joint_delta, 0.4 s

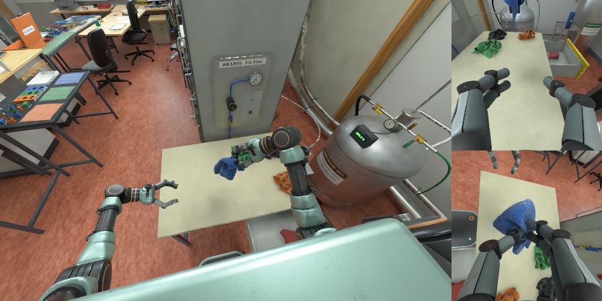R joints 6 10 121 45 -98 12, 481 -135 1156, 31 57 -76, 93 -1 38, 0, tips 0 -10 147, 12 6 148, -12 6 148. L joints 13 16 60 82 -90 -20, 463 163 980, 1 -92 -40, -100 0 -3, 55, tips 0 36 145, 12 -36 146, -12 -35 147. Torso joints 935. Base. Head -12 52. Camera 127 -16 1689, 60 -13 -79, -21 -98 0

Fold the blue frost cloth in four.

R502458530507492494500t500529484i500477488m500478488 L557477374515481445501t500500500i500500500m500500500 B500500500 E501500
